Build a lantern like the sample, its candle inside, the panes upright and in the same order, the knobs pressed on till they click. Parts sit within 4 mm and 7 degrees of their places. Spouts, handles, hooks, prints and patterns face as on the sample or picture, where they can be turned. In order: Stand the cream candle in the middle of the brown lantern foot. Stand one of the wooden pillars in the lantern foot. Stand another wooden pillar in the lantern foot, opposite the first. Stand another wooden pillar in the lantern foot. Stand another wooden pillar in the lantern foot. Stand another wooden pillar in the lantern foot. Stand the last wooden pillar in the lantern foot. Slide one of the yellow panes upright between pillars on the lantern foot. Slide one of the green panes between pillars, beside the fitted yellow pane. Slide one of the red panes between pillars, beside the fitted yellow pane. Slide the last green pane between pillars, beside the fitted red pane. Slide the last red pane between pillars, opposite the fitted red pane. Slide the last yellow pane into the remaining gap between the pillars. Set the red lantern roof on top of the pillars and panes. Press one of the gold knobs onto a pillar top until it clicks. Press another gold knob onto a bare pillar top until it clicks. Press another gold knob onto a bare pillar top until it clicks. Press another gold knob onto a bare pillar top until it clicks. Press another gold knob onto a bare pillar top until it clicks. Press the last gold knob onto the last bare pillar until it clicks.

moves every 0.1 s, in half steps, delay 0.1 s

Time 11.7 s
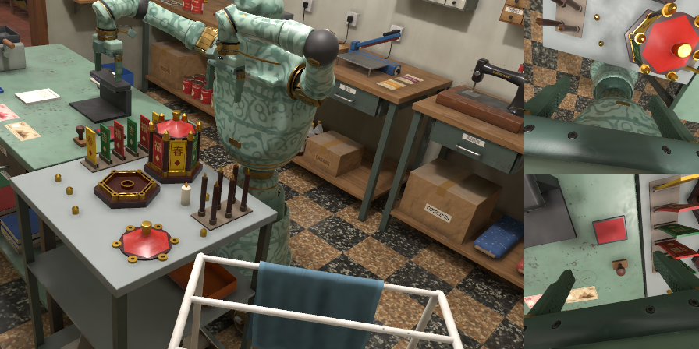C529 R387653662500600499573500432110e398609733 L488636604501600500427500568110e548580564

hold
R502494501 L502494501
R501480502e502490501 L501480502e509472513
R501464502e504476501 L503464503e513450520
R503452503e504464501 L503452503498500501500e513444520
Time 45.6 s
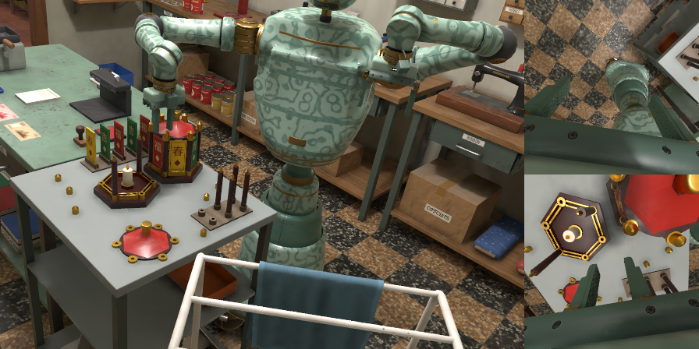C529 R450660580499600499574501567035e424605648 L594612550500600500405500531110e662565571

R596516461
R594516460
R594516460
R592516462
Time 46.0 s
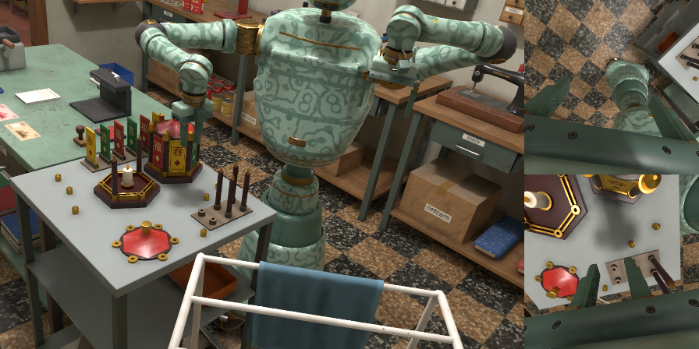C529 R471664571499600500574501567035e429606630 L594612550500600500405500531110e662565571

R588518462
R571522470
R547524482
R523518492
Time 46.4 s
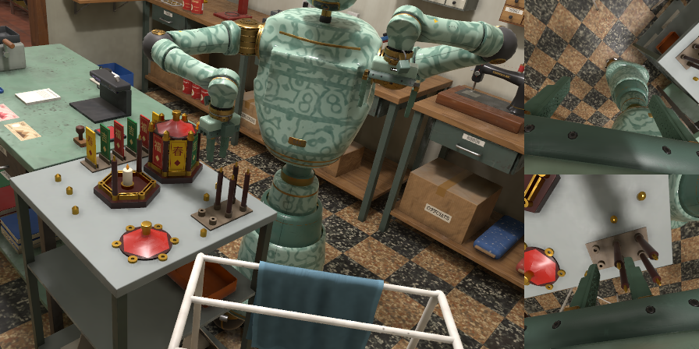C529 R490668563499600500575501567035e438608613 L594612550500600500405500531110e662565571

R507508498
hold
hold
R500500500501500498500
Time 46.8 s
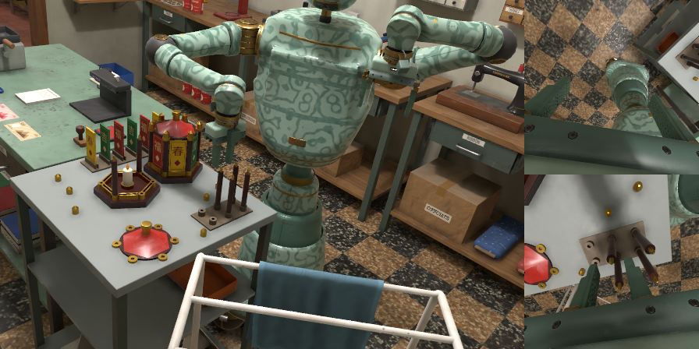C529 R493671562500600499575501567035e440610611 L594612550500600500405500531110e662565571

hold
R500506500
R502518501
R502532501
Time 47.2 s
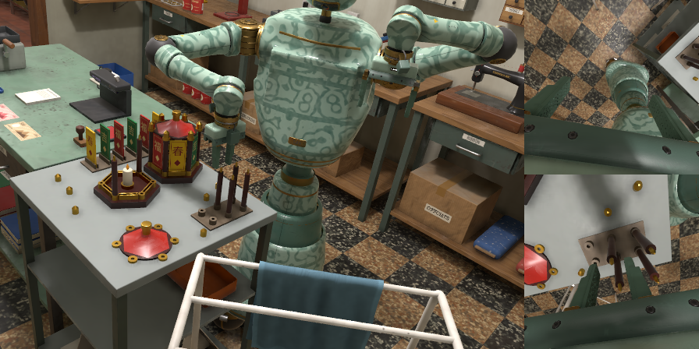C529 R493672561501600500575500567035e440610611 L594612550500600500405500531110e662565571

R499542502
R499542502
R500534500
R500522500
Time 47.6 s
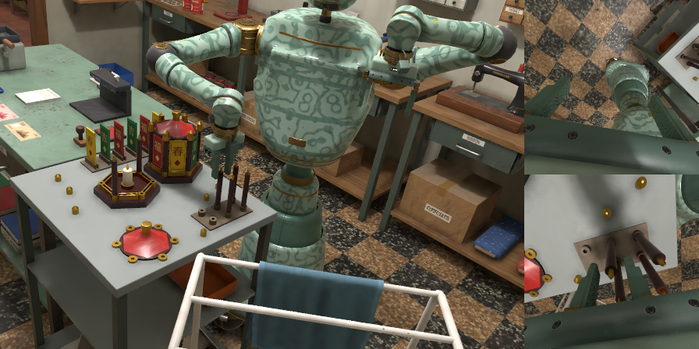C529 R493681561501600500575500567035e441616611 L594612550500600501405500531110e662565571

R499510502
hold
hold
R502498501500500500465
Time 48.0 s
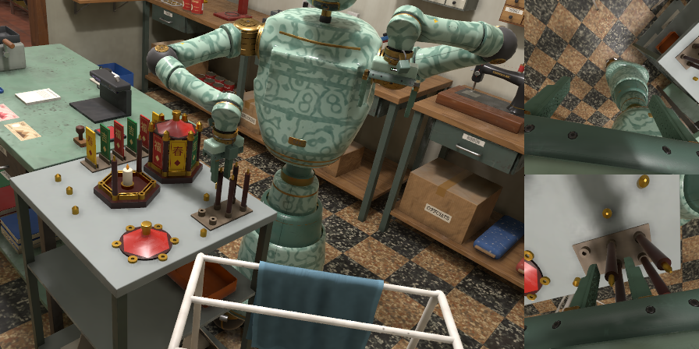C529 R493683561501600500575500567035e441617611 L594612550500600500405500531110e662565571

hold
hold
hold
R499490502
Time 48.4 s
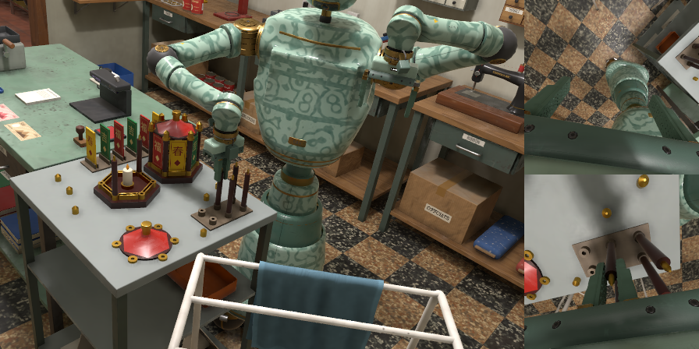C529 R493683561500600500575500567014e441617611 L594612550500600501405500531110e662565571

R499476502
R498466501
R495464503
R476466506
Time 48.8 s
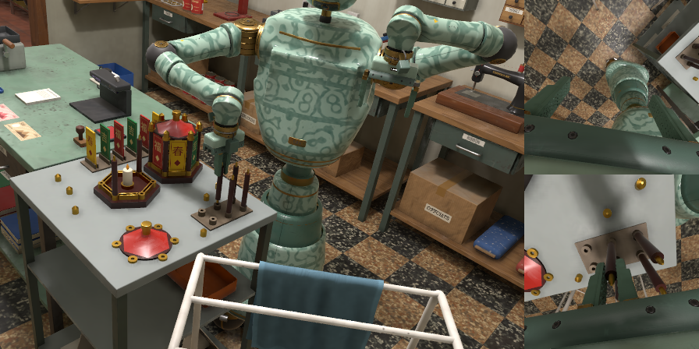C529 R492677562501600500575500567014e440613611 L594612550500600501405500531110e662565571

R448468514
R421476523
R403488527
R398496529
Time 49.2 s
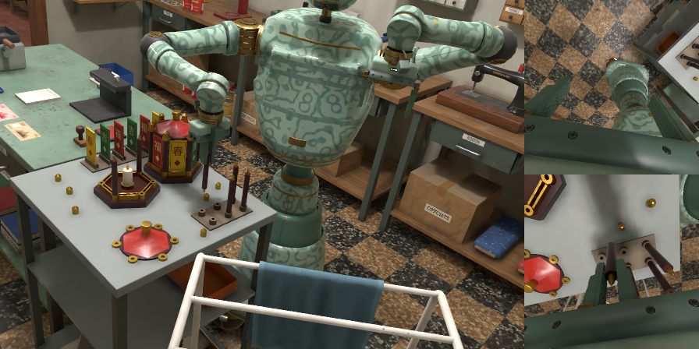C529 R479672565501600499574500567014e434611619 L594612550500600501405500531110e662565571

R396498531
R396496529
R394496530
R394496528
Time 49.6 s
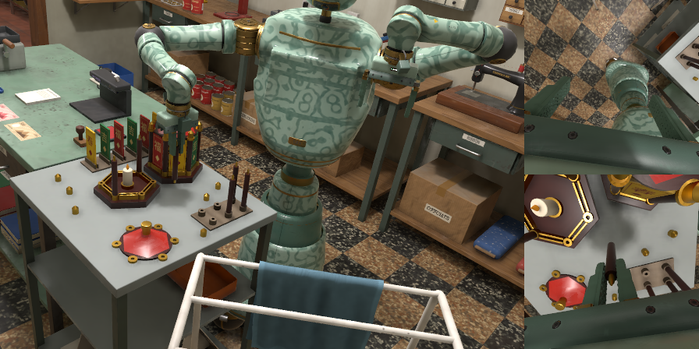C529 R456671572501600500574500567014e427610636 L594612550500600501405500531110e662565571

R394498528
R396498531
R398496529
R396498529
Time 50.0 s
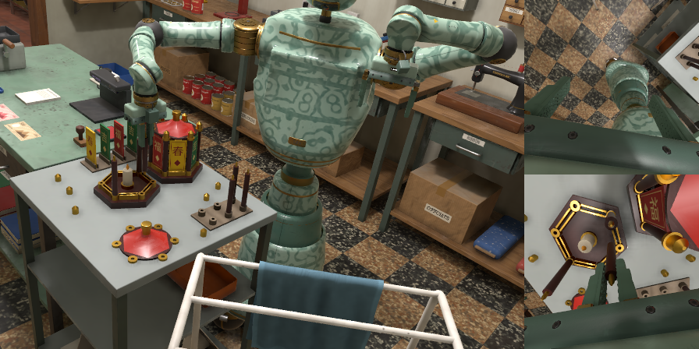C529 R432671579501600500574499567014e424609649 L594612550500600501405500531110e662565571

R399500527
R419506523
R448514514
R471514508
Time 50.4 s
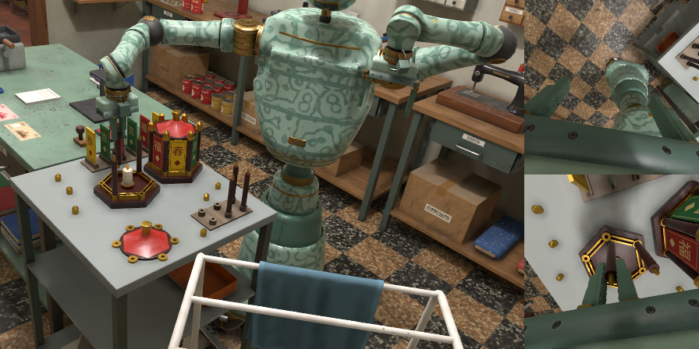C529 R413672585501600500574500567014e423609656 L594612550500600500405500531110e662565571

hold
hold
hold
hold
R502506501
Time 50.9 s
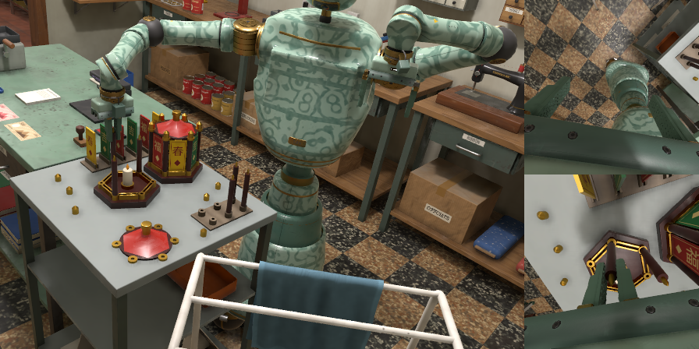C529 R410673585500600500575500567014e423609656 L594612550500600500405500531110e662565571

R504512499
R502514499
R502514501
R499512502
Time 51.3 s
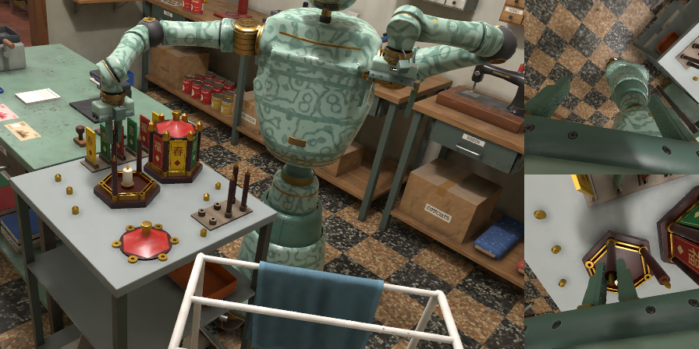C529 R411675585500600500574500567014e423610656 L594612550500600500405500531110e662565571

R500512500
R500516500
R500520500
R501520502
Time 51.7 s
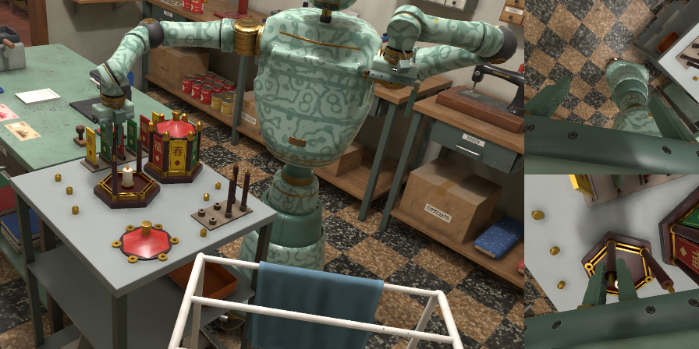C529 R411678585500600500574500567014e423611655 L594612550500600500405500531110e662565571

R501520502
hold
hold
R500510500
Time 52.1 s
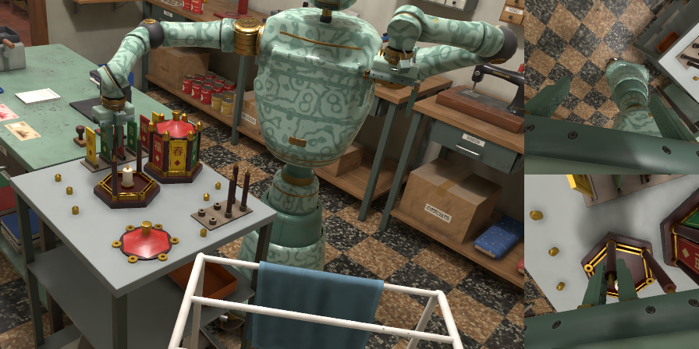C529 R411679585500600499575501567014e424611655 L594612550500600500405500531110e662565571

R500506500
hold
hold
R500500500
hold
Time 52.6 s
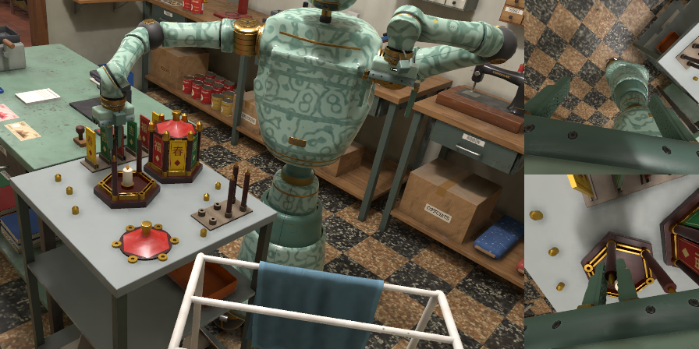C529 R411679585500600500574500567014e424611655 L594612550500600500405500531110e662565571

hold
hold
R500500500500500500510
R500500500500500500504
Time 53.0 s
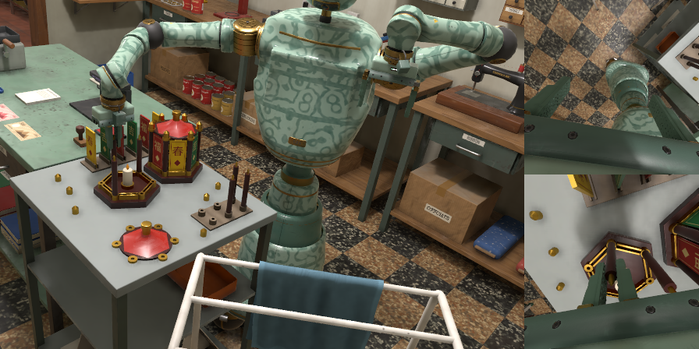C529 R411679585500600500574500567014e424611655 L594612550500600500405500531110e662565571

R500498500
R501486502
R501472502
R499458502
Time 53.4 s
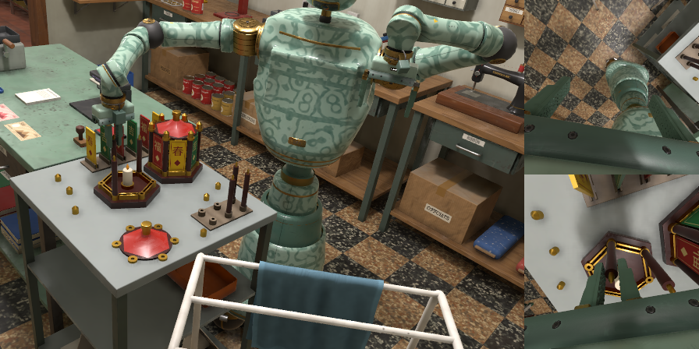C529 R411677585500600500574500567018e423611655 L594612550500600500405500531110e662565571

R500448500
R507436498
R516424496500500500517
R539440488
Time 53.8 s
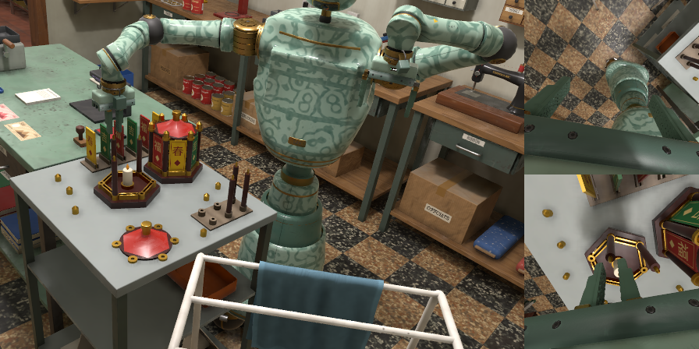C529 R412664585500600499574500567018e423608657 L594612550500600501405500531110e662565571

R564468479
R585492470
R597506467
R601512466
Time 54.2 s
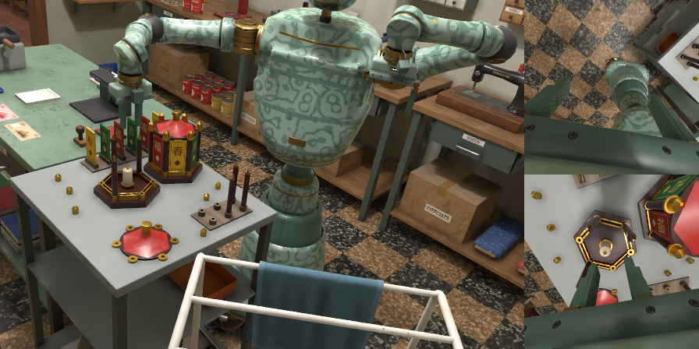C529 R427658579500600499574500567035e423606653 L594612550500600501405500531110e662565571

R601512466
R601512466
R601512466e516500438
R601512466e519498435
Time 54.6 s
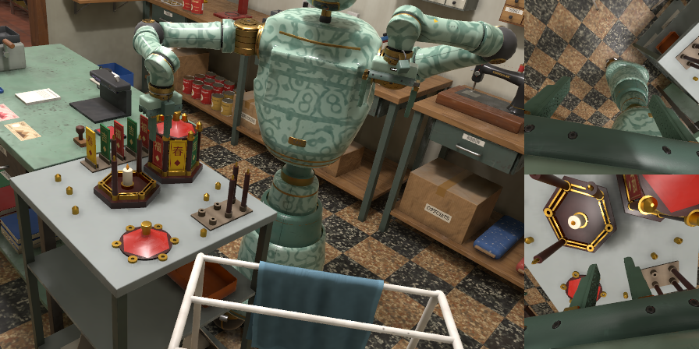C529 R452662570500600500575500567035e426608638 L594612550500600500405500531110e662565571

R601510466
R601512466
R601512466
R599510466
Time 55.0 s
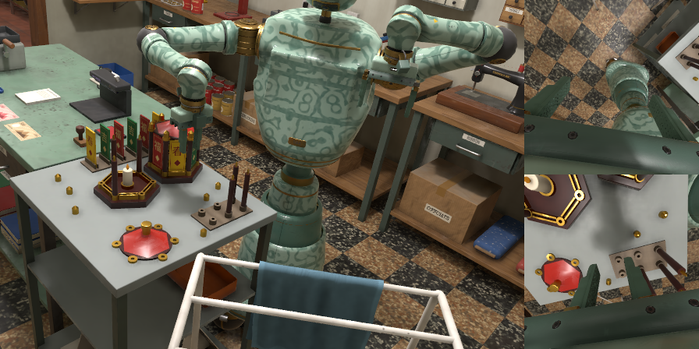C529 R472664563500600500575500567035e430608626 L594612550500600500405500531110e662565571

R599510466
R599512468
R591514472
R569518478
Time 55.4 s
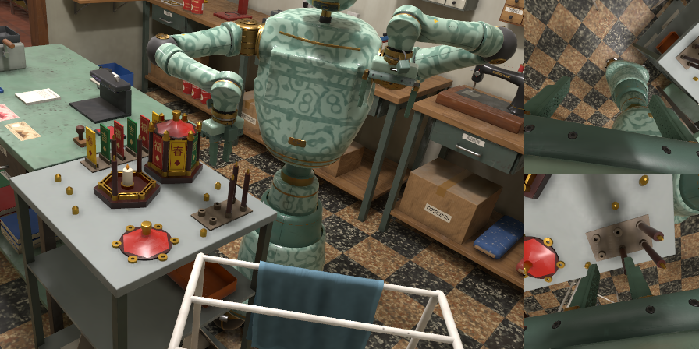C529 R494667555500600500574500567035e441609609 L594612550500600500405500531110e662565571

R541522487
R520516495
R504506499
hold
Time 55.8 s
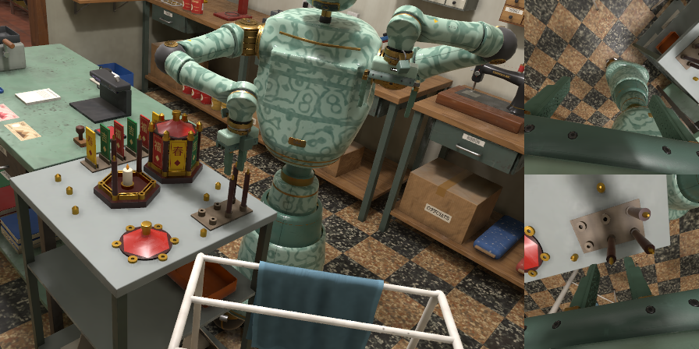C529 R502671553500600500575500567035e448611601 L594612550500600500405500531110e662565571

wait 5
R498498501
hold
hold
R502514501
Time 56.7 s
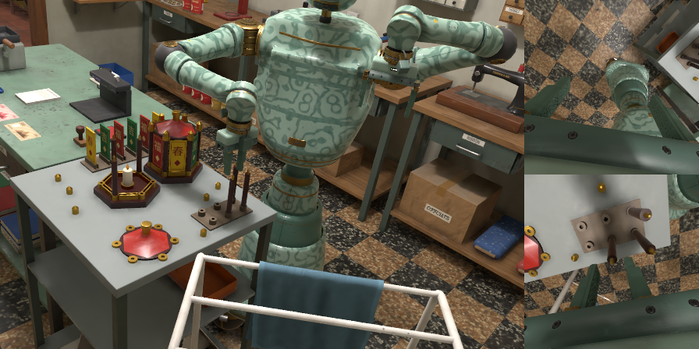C529 R501671553500600500574500567035e448611602 L594612550500600501405500531110e662565571

R502528501
R502538501
R502542501
R502538501
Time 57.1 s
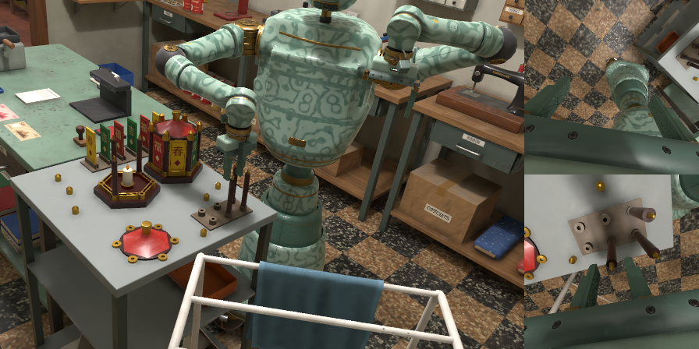C529 R502676553500600500575500567035e449615602 L594612550500600501405500531110e662565571

R499530502
R499518502
hold
hold
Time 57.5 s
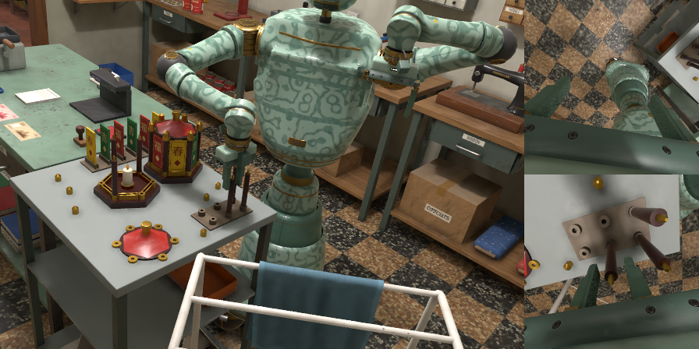C529 R502683553500600500575500567035e449619602 L594612550500600501405500531110e662565571

R499498502500500500465
hold
hold
hold
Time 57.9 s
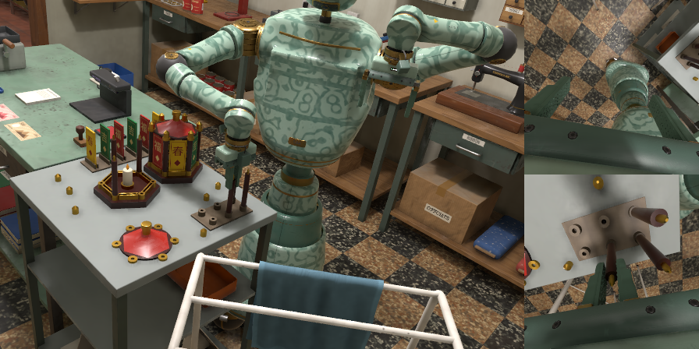C529 R502683553500600500575500567015e449619602 L594612550500600500405500531110e662565571

R500496500
R500484500
R500472500
R498468501
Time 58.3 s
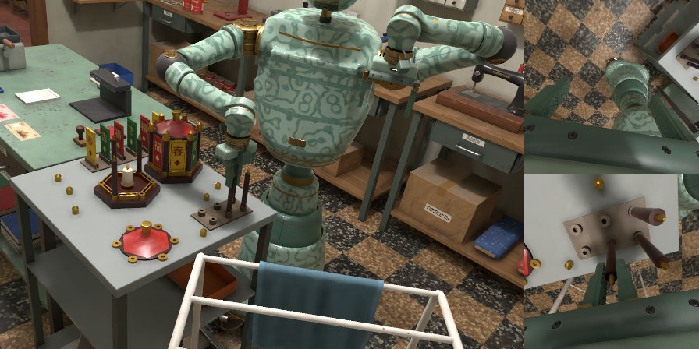C529 R502681553500600500574500567014e449618602 L594612550500600501405500531110e662565571

R491472502
R468472503
R445474505
R423478507
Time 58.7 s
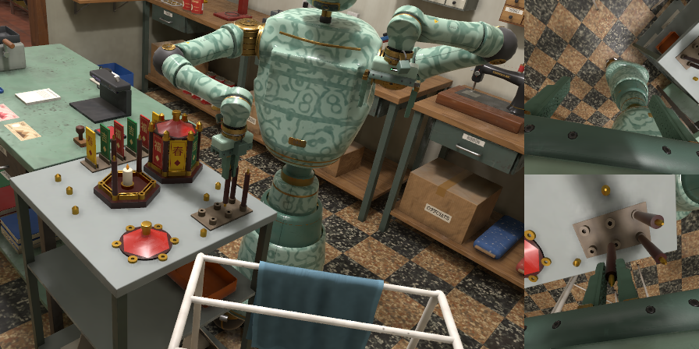C529 R497675553500600500575500567014e446614604 L594612550500600501405500531110e662565571

R408482509
R402488508
R404494508
R402496510
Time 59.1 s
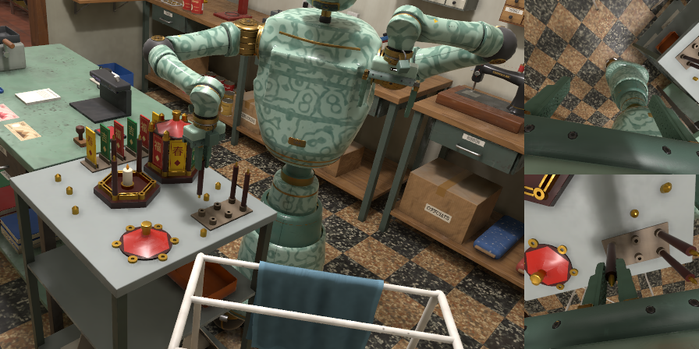C529 R476671555501600500574500567014e437612614 L594612550500600501405500531110e662565571

R402496510
R402498508
R402500508
R406502509
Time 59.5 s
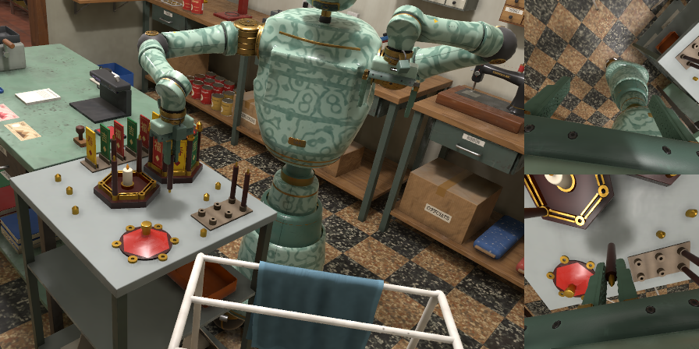C529 R454671557501600500574499567014e431612625 L594612550500600501405500531110e662565571

R417504508
R440508506
R462510504
R483506501
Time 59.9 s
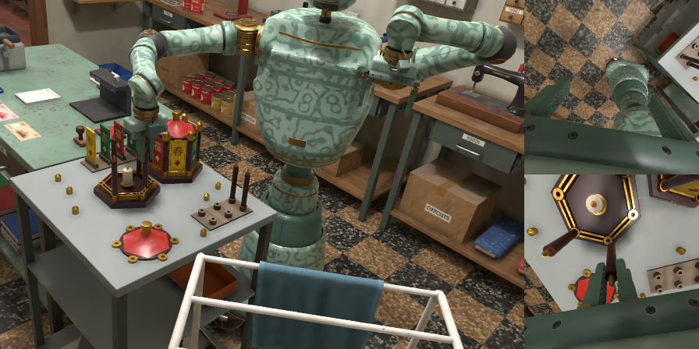C529 R438672559501600500574500567014e429613630 L594612550500600500405500531110e662565571

R496502501
hold
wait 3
R502504501
R502510501
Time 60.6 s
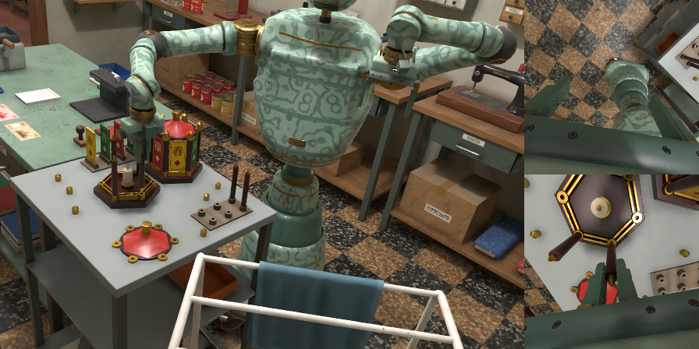C529 R437673559500600500575500567014e429613631 L594612550500600501405500531110e662565571

R502514501
R500514500
R500514500
R502512501
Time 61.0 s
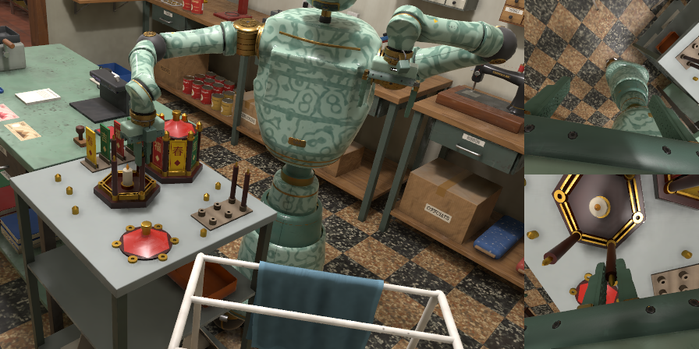C529 R437676559500600500575500567014e429614631 L594612550500600501405500531110e662565571

R501514502
R499518502
R500522500
R500522500
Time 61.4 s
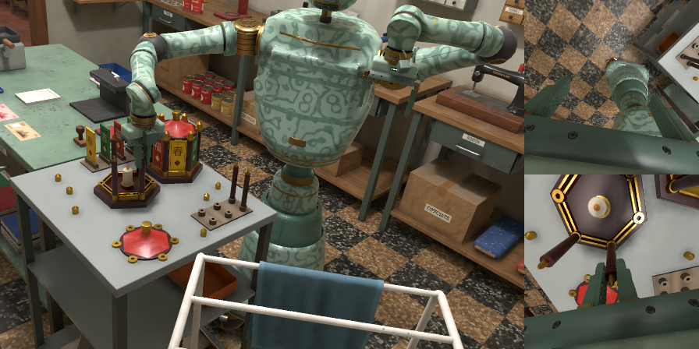C529 R437678559500600500575500567014e429615631 L594612550500600500405500531110e662565571

hold
hold
R499510502
R499504502
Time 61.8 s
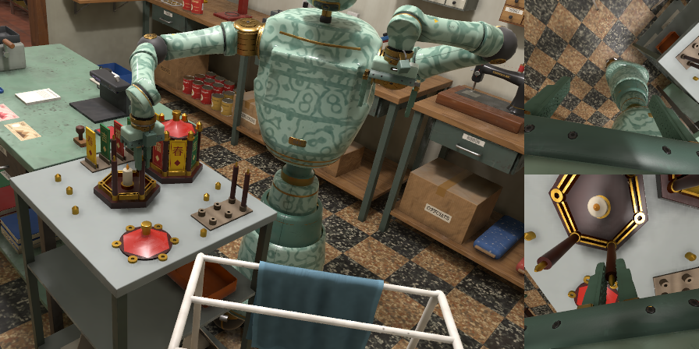C529 R437679559500600500575500567014e429616630 L594612550500600500405500531110e662565571

hold
hold
hold
R500500500
hold
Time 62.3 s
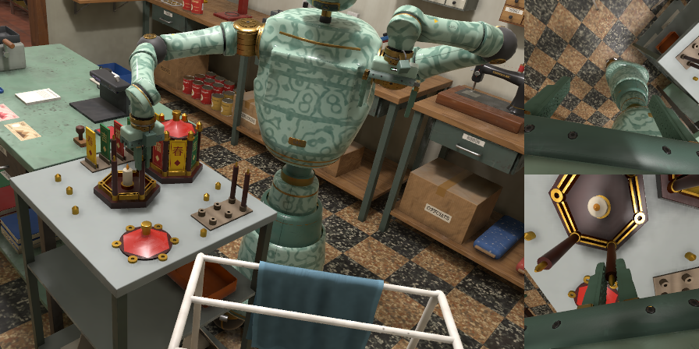C529 R437679559500600500574500567014e429616630 L594612550500600500405500531110e662565571

hold
hold
R499500502500500500510
R500500500500500500504
R500494500
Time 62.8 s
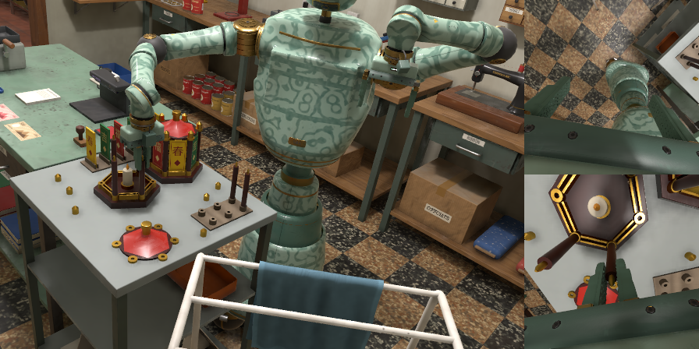C529 R437679559500600500574500567019e429616630 L594612550500600500405500531110e662565571

R501480502
R501466502
R499458502
R502448501
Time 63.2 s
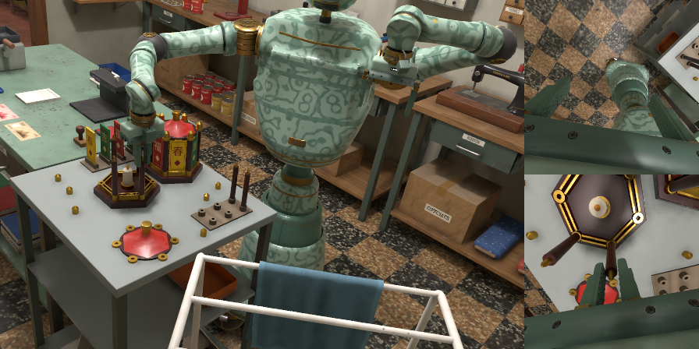C529 R437675559500600500575500567018e429614631 L594612550500600500405500531110e662565571

R506432502
R516430502500500500517
R539446503
R563472505
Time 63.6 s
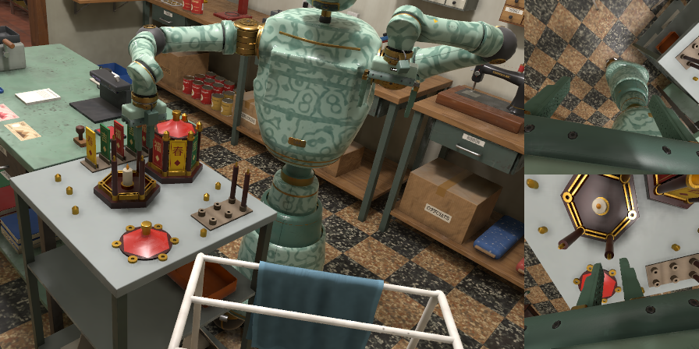C529 R439662559500600499574500567035e428608631 L594612550500600501405500531110e662565571

R583494507
R594508506
R598514507
R597516509
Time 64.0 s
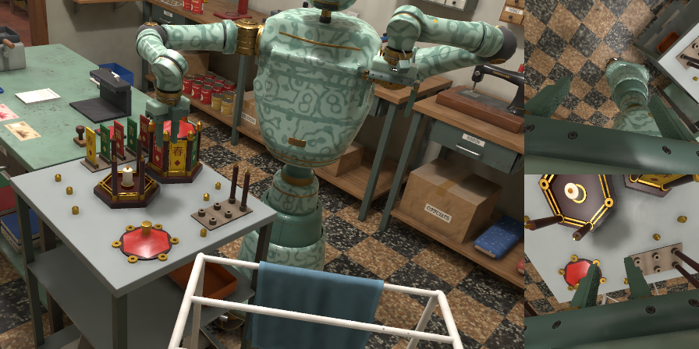C529 R456659560500600500574500567035e430607627 L594612550500600501405500531110e662565571

R600514507
R598514507
R598514507
R597514509
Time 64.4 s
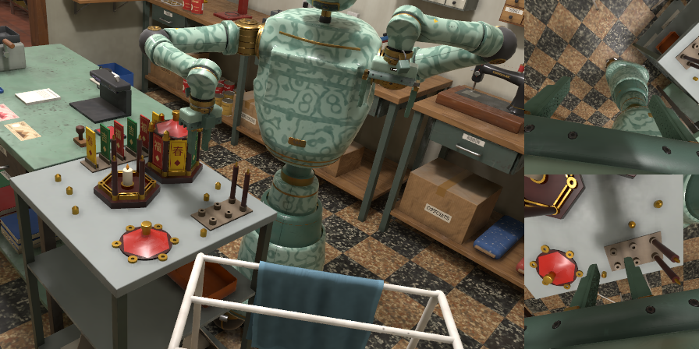C529 R478662561500600500575500567035e434607619 L594612550500600501405500531110e662565571

R597512509
R595514508
R591516507
R577518505
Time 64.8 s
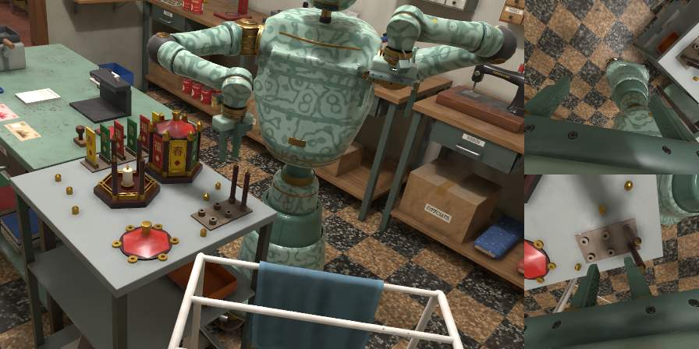C529 R500666562500600500574500567035e443608607 L594612550500600500405500531110e662565571

R551520504
R526518503
R510510503
hold
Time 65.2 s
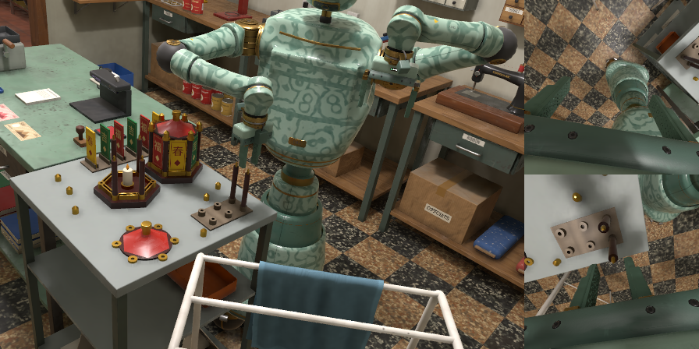C529 R512670563500600500575500567035e450610600 L594612550500600500405500531110e662565571

hold
R500514500
R502528501
R502540501
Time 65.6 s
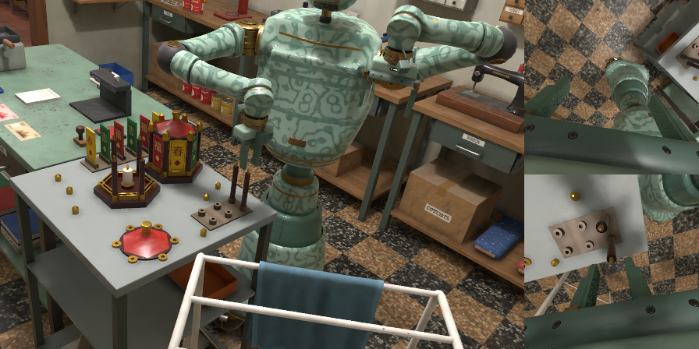C529 R512672563500600500575500567035e450611600 L594612550500600500405500531110e662565571

R500542500
R499538502
R499530502
R500516500
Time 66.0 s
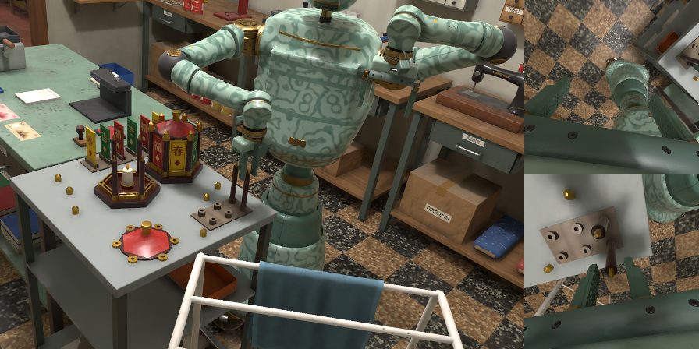C529 R512681563500600500574500567035e451617600 L594612550500600501405500531110e662565571

R500506500
hold
R499498502500500500465
hold
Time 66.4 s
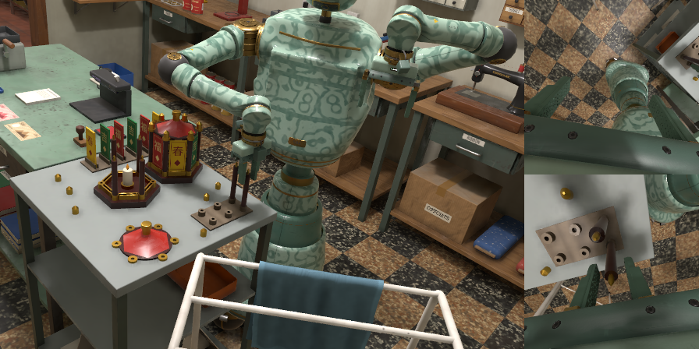C529 R512683563500600500574500567035e451619600 L594612550500600500405500531110e662565571

hold
hold
R500498500
R500484500
R500470500
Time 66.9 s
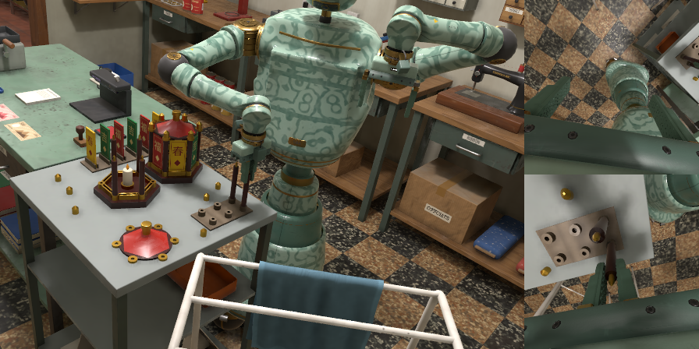C529 R512683563500600500574500567014e451618600 L594612550500600501405500531110e662565571

R498468499
R494468500
R473468494
R453468489
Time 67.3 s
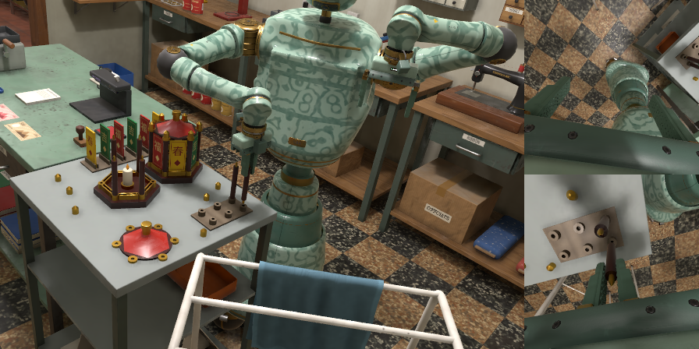C529 R512676563500600500574500567014e450614600 L594612550500600501405500531110e662565571

R449478488
R455490489
R461496491
R460498495
